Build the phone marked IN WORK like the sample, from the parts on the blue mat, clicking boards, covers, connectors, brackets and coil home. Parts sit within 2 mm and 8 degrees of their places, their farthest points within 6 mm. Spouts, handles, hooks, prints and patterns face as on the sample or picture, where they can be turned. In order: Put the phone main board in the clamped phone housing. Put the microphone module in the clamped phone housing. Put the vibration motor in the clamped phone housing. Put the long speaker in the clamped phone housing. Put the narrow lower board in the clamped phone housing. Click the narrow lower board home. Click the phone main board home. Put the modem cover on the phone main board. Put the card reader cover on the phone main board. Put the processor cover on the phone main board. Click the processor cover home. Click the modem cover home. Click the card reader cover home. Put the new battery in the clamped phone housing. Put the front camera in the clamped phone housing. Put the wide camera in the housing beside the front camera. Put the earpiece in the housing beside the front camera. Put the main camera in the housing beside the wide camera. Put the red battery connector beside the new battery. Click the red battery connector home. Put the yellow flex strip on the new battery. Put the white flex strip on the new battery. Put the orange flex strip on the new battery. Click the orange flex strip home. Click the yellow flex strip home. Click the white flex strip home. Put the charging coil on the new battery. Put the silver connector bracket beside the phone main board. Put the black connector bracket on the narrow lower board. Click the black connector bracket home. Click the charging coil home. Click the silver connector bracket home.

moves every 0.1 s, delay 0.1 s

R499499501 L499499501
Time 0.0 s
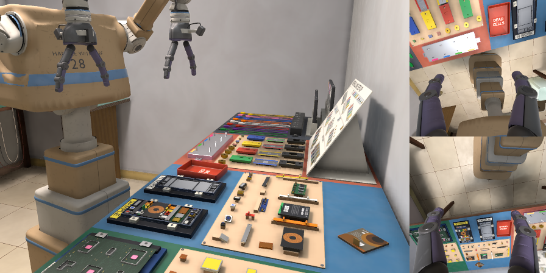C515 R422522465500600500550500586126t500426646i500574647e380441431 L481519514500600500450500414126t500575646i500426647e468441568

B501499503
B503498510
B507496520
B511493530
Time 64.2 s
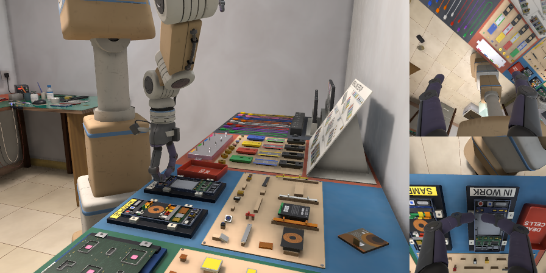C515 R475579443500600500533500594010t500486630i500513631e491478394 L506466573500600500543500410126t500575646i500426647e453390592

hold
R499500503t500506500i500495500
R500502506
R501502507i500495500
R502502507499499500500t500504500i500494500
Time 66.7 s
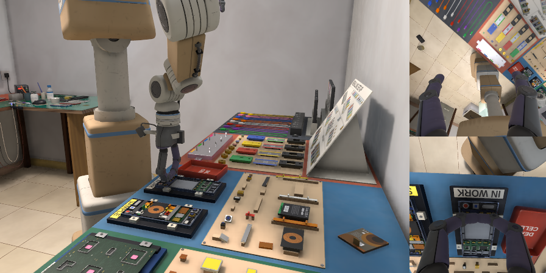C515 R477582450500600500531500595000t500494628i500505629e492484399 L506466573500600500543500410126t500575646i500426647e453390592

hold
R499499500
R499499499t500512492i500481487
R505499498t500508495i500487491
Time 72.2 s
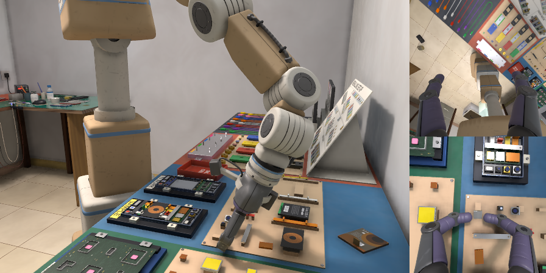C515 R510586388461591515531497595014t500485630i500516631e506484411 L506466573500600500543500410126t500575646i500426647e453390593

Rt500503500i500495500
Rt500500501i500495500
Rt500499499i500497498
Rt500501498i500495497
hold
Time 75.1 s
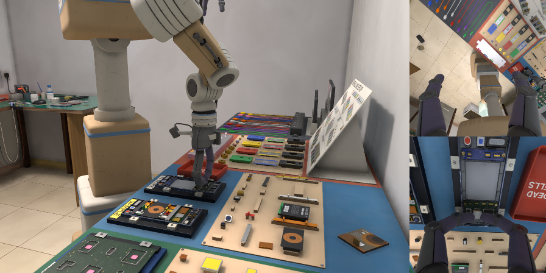C515 R500581442500600499531500595009t500486630i500512631e484484395 L506466573500600500543500410126t500575646i500426647e453390592

hold
hold
R499500500
R499502500
R499503500
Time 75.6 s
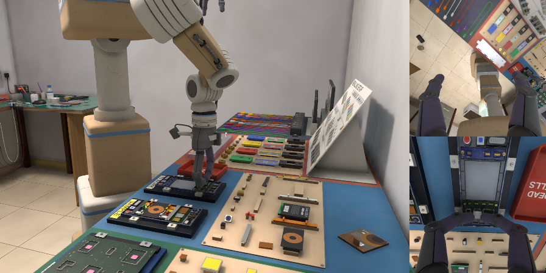C515 R500582441500600499531500595009t500486630i500512631e484484395 L506466573500600500543500410126t500575646i500426647e453390593

R499502500
R499502500
R498503500
R498502501
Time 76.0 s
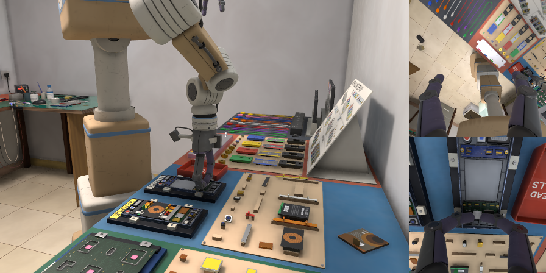C515 R500583441500600500531500595009t500486630i500512631e484485395 L506466573500600500543500410126t500575646i500426647e453390593

R499498500
R499498500
hold
hold
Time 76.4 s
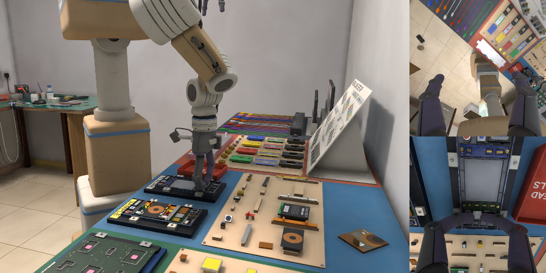C515 R500584441500600500531500595009t500486630i500512631e484485395 L506466573500600500543500410126t500575646i500426647e453390592

hold
hold
Rt500503499i500495497
Rt500501500i500498499
Rt500499500i500501500
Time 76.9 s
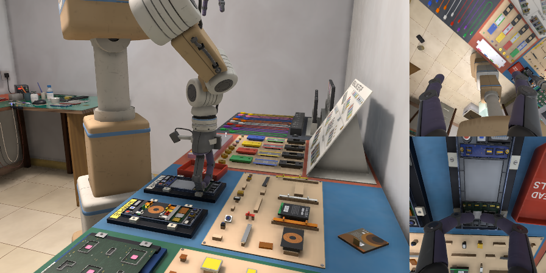C515 R500584441500600500531500595009t500486630i500512631e484485395 L506466573500600500543500410126t500575646i500426647e453390592

Rt500497500i500503500
Rt500495500i500505500
Rt500497500i500505500
hold
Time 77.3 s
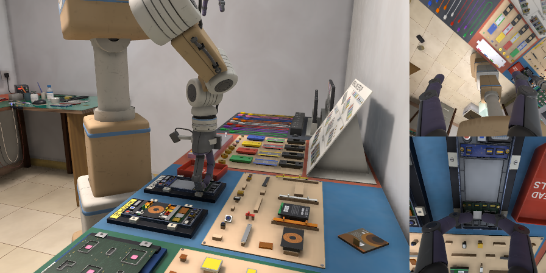C515 R500584441500600500531500595017t500482630i500516631e484485395 L506466573500600500543500410126t500575646i500426647e453390592

hold
hold
R499493501
R500485500
R512482497
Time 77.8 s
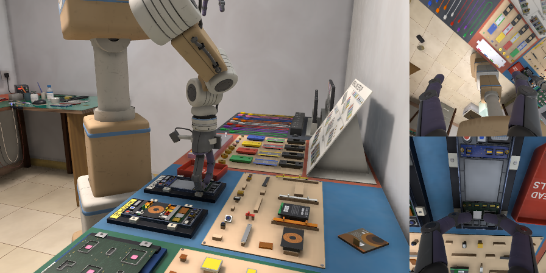C515 R500582441500600500531500595019t500482630i500517631e484484394 L506466573500600500543500410126t500575646i500426647e453390593

R528485494
R539490491
R541496490
R534499492500501500500
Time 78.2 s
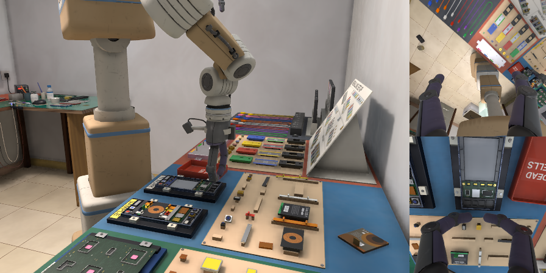C515 R513577438500600500531500595019t500482630i500517631e491481396 L506466573500600500543500410126t500575646i500426647e453390592

R523500495
R512500497500500500500
hold
hold
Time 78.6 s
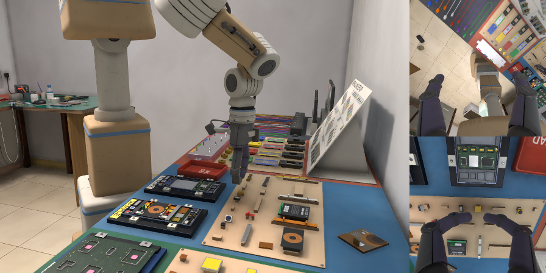C515 R522578436500600500532500595019t500482630i500517631e494482398 L506466573500600500543500410126t500575646i500426647e453390593

R498507501
R499515501
R499516501
R500513500
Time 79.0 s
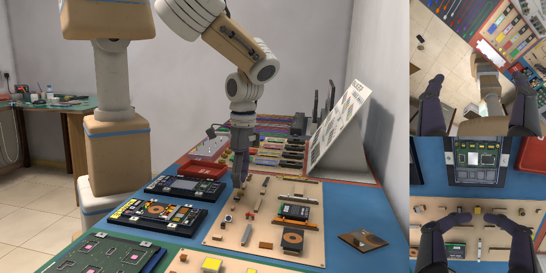C515 R522582437499600500531500595019t500482630i500517631e493484400 L506466573500600500543500410126t500575646i500426647e453390593

R499507500
hold
hold
hold
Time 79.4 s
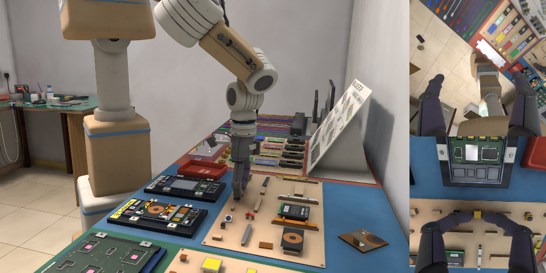C515 R522585437500600500531500595019t500482630i500517631e493485400 L506466573500600500543500410126t500575646i500426647e453390593

Rt500506500i500495500
hold
Rt500505500i500495500
Rt500503500i500494500
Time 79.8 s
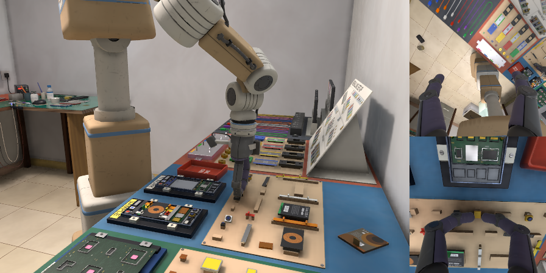C515 R522585437500600500532500595009t500488630i500513631e493485400 L506466573500600500543500410126t500575646i500426647e453390593

Rt500503500i500495500
Rt500503500i500494500
Rt500500498i500497497
Rt500502497i500494496
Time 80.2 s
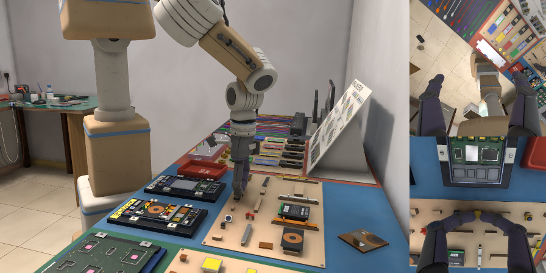C515 R522585437500600500532500595006t500488631i500511632e493485400 L506466573500600500543500410126t500575646i500426647e453390593

Ri500495496
Rt500505497i500494497
hold
hold
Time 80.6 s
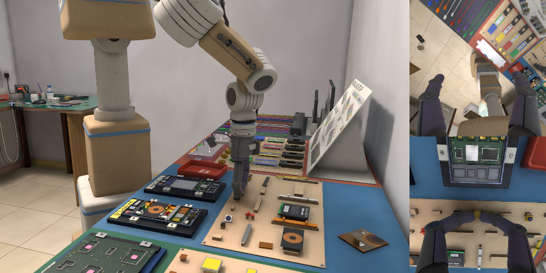C515 R522585437500600500532500595006t500487630i500510631e493485400 L506466573500600500543500410126t500575646i500426647e453390593

R498492501
R497485501
R489481501
R478481501
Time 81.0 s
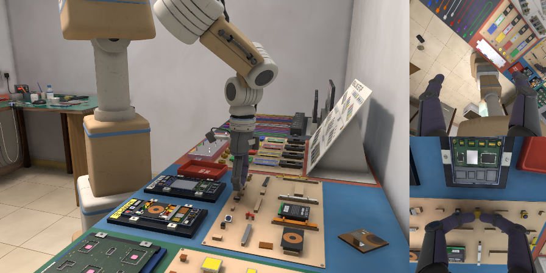C515 R520580437500600500531500595006t500488630i500510631e492483398 L506466573500600500543500410126t500575646i500426647e453390593

R465486502
R456493502500499500500
R457498502
R465502502
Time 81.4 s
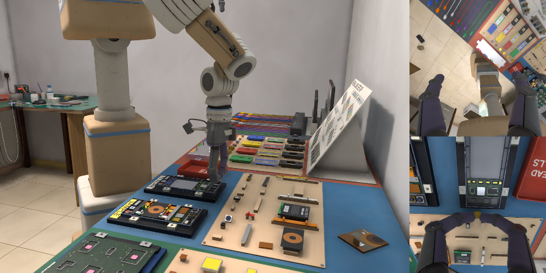C515 R504577437500600500531500595006t500488630i500510631e487480392 L506466573500600500543500410126t500575646i500426647e453390593

R479507502
R490510501
R496506501
hold
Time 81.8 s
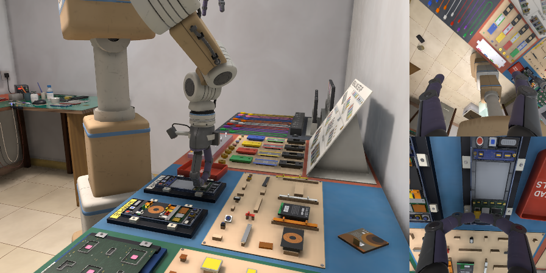C515 R498581437500600500531500595006t500488630i500510631e483481392 L506466573500600500543500410126t500575646i500426647e453390592

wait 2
R499499500
R499501500
R499502500
R499503500
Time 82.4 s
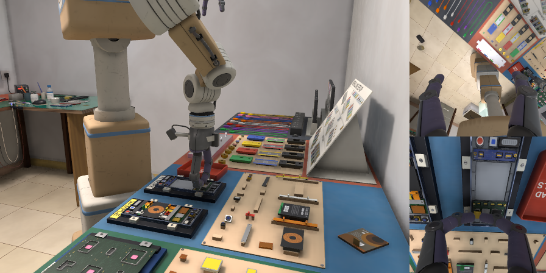C515 R498581437500600500531500595006t500488630i500510631e483481392 L506466573500600500543500410126t500575646i500426647e453390593

R499503500
R498503500
R499502501
hold
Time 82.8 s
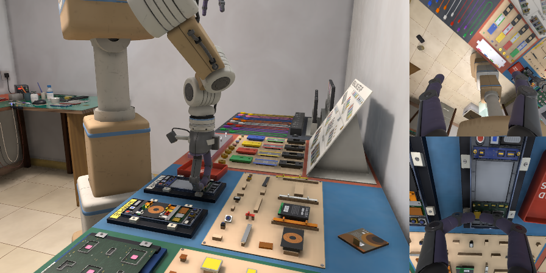C515 R498583437500600500531500595006t500488630i500510631e483482392 L506466573500600500543500410126t500575646i500426647e453390593

R499498500
hold
hold
hold
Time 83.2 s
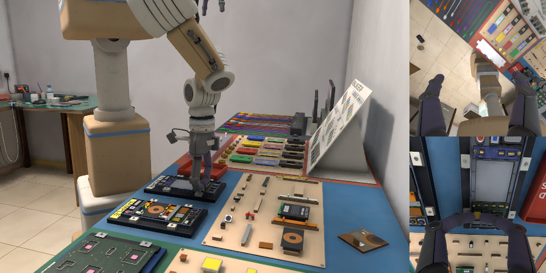C515 R498583437500600500531500595006t500488630i500510631e483482392 L506466573500600500543500410126t500575646i500426647e453390592

R498499501
hold
hold
Rt500503498i500495497
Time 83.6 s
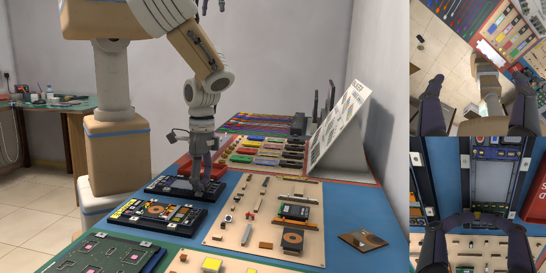C515 R498583437500600500531500595006t500488630i500510631e483482392 L506466573500600500543500410126t500575646i500426647e453390593

Rt500501499i500498499
Rt500499500i500501500
Rt500497500i500503500
Rt500495500i500505500
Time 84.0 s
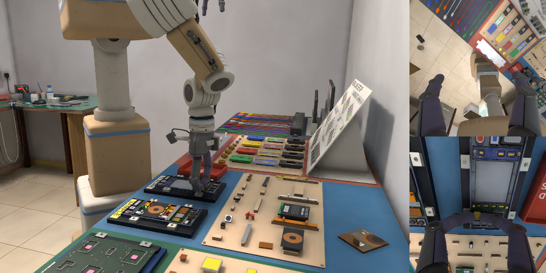C515 R498583437500600500531500595007t500487630i500510631e483482392 L506466573500600500543500410126t500575646i500426647e453390593

Rt500497500
hold
hold
R499498500
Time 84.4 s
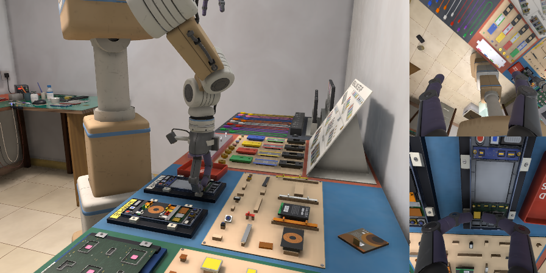C515 R498583437500600500531500595015t500483630i500515631e483482392 L506466573500600500543500410126t500575646i500426647e453390593

R499492500
R500486498i500501500
R505485489
R511487477500499500500
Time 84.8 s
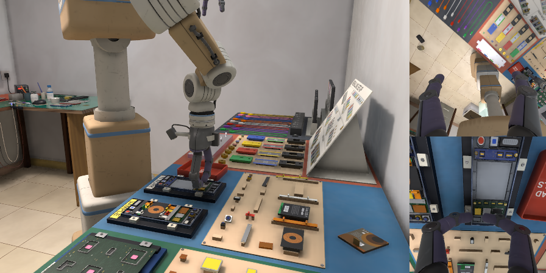C515 R499579435500600500531500595016t500483630i500515631e484479390 L506466573500600500543500410126t500575646i500426647e453390593

R517491466
R522495459500498500500
R522498456500498500500
R523498455500498500500
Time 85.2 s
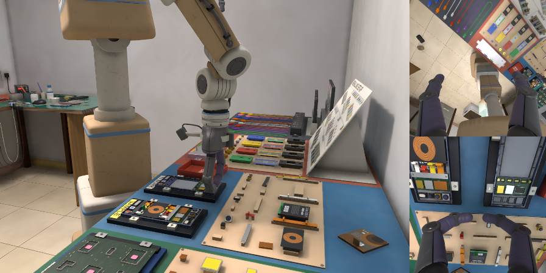C515 R509577419500600500528500596016t500483630i500516631e488468385 L506466573500600500543500410126t500575646i500426647e453390593

R522498456500498500500
R523498456500498499500
R523498456500498499500
R521498457
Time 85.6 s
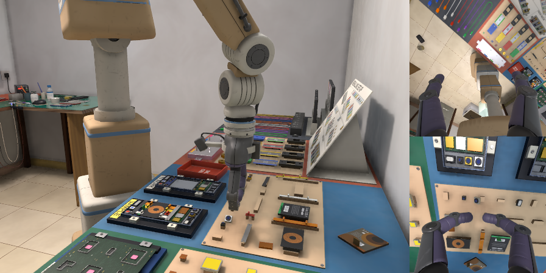C515 R519577400500600501525500597016t500483630i500516631e490462384 L506466573500600500543500410126t500575646i500426647e453390593

R520499460499499500500
R516500467499498500500
R511501477
R506502485
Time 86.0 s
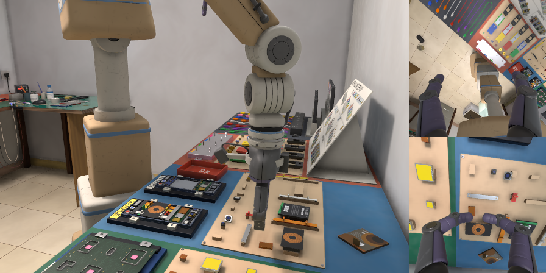C515 R527578385500600500523500597016t500483630i500516631e492464386 L506466573500600500543500410126t500575646i500426647e453390593

R502501493
hold
R499498500
hold
hold
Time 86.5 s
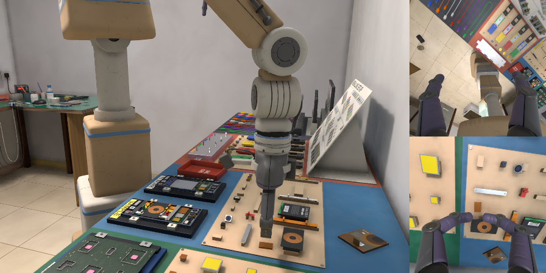C515 R528578383500600500523500597016t500483630i500516631e492466387 L506466573500600500543500410126t500575646i500426647e453390593

R498503501t500498500i500502500
R498509501
R498514501
R499515501
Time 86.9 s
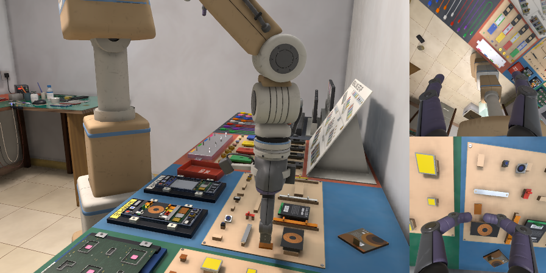C515 R528583383500600500524500597019t500482630i500517631e493470389 L506466573500600500543500410126t500575646i500426647e453390593

R499512501
R498508501
R498503500
R499500500
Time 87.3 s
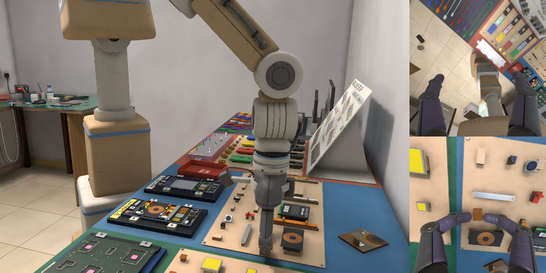C515 R528587383500600500523500597020t500481630i500518631e493475392 L506466573500600500543500410126t500575646i500426647e453390593

hold
R498498501
Rt500506500i500495500
hold
R498497501i500495500
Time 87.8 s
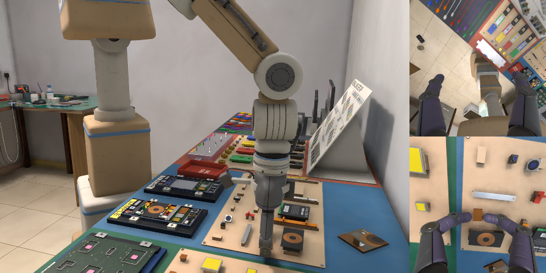C515 R528587383500600500523500597015t500484630i500516631e493475392 L506466573500600500543500410126t500575646i500426647e453390593

Rt500503500i500495500
Rt500500499i500497498
Rt500501498i500495497
hold
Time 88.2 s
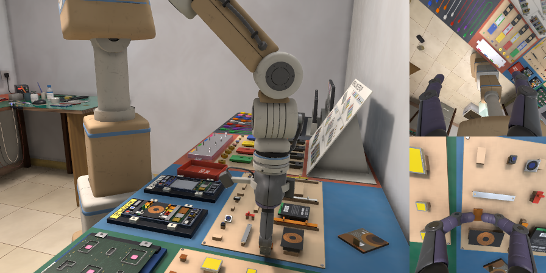C515 R528587384500600500523500597010t500486630i500513631e493474392 L506466573500600500543500410126t500575646i500426647e453390593

R498498500t500504498i500495498
hold
hold
hold
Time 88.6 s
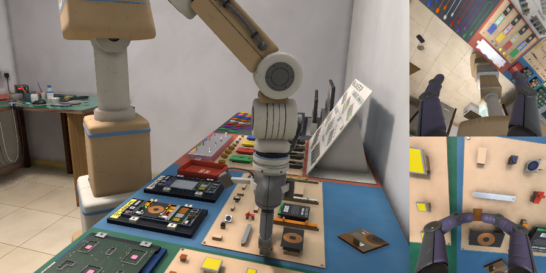C515 R528587383500600500523500597010t500486630i500513631e493474392 L506466573500600500543500410126t500575646i500426647e453390593

hold
hold
R498498501
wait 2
R498490501
R498482503500498499500
R495475510500493499500
